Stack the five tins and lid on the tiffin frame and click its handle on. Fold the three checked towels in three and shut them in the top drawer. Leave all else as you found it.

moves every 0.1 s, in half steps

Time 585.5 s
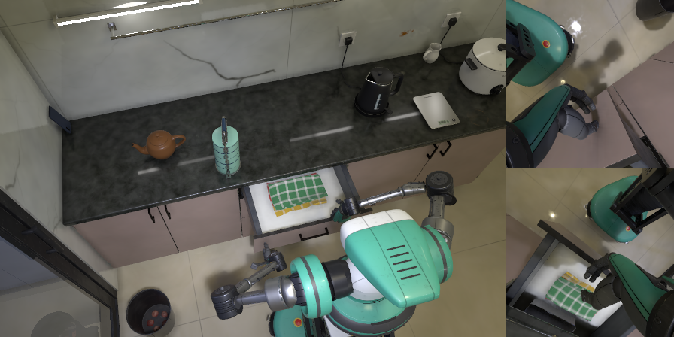C558 R596909450480557579514582445022t515528624i524565625m507566625r490540566l479539560e676831432 L515947415478542588489409541021t515470624i524434625m506435625r490459566l479461559e477859333

L485498562
L485496562504500500500
L486496564505500502500
L486498564505500502500
L487498561
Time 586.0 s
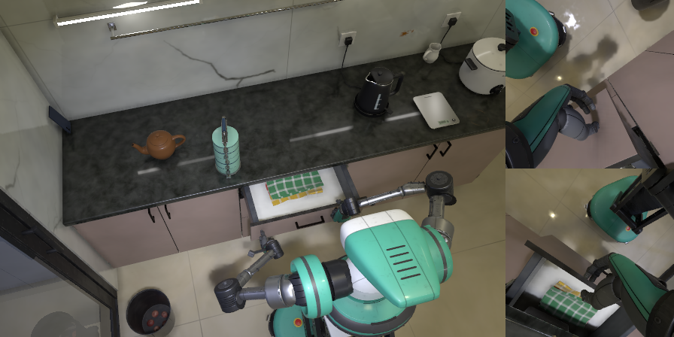C558 R596909450480557579514582445022t515528624i524565625m507566625r490540566l479539560e676831432 L511947430477539589490408537023t515472625i524434625m506435625r490459566l479461559e480863340

L487496561504500500500t499507501
L485496562505500502500
L486496564505502502500
L486496564505502502500
L485498562504500500500t499506501
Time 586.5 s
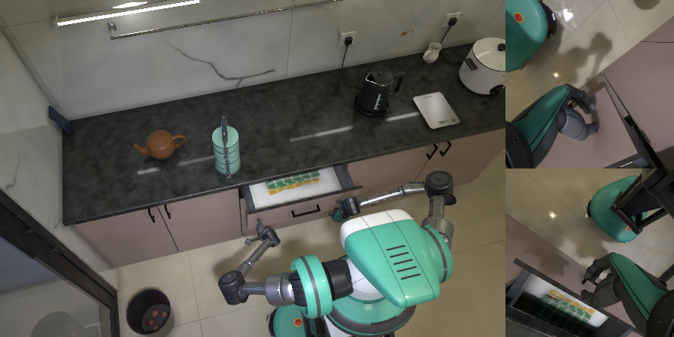C558 R596909450480557579514582445022t515528624i524565625m507566625r490540566l479539560e676831432 L507947446477535591491406534023t515472625i524434625m506435625r490459566l479461559e483866348

L487498561504500500500
L487496561505500502500
L487496561
L487498561503500501500
L487498561504500500500
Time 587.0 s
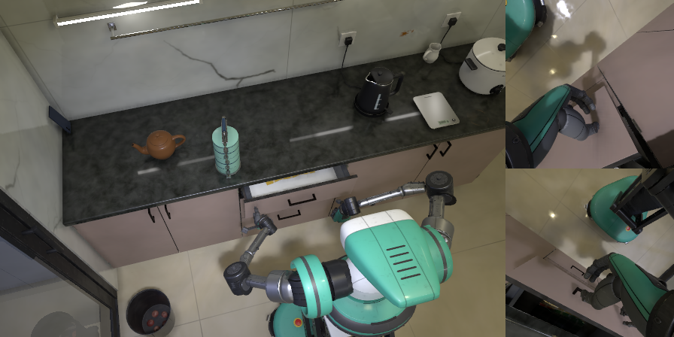C558 R596909450480557579514582445022t515528624i524565625m507566625r490540566l479539560e676831432 L504947461476531592492405530023t515473625i524434625m506435625r490459566l479461559e487869357

L488498558505500502500
L487498554t499505500
L489498548503500501500
L489498544t500504500
L492500540503500501500t500504501
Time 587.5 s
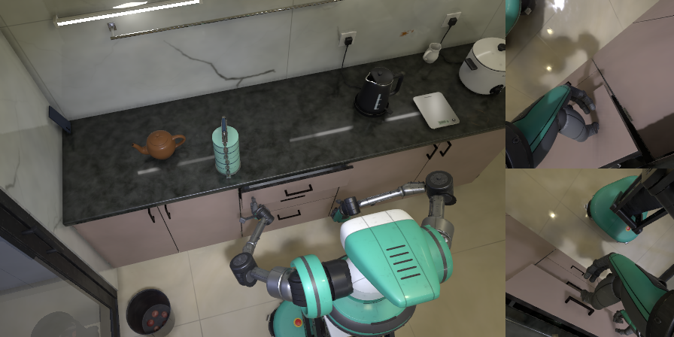C558 R596909450480557579514582445022t515528624i524565625m507566625r490540566l479539560e676831432 L500946474476528593493404527023t515473624i524434625m506435625r490459566l479461559e493870366

L492500536t500503501
L493498531503500501500
L493498526
L495500521
L496500518t500503501
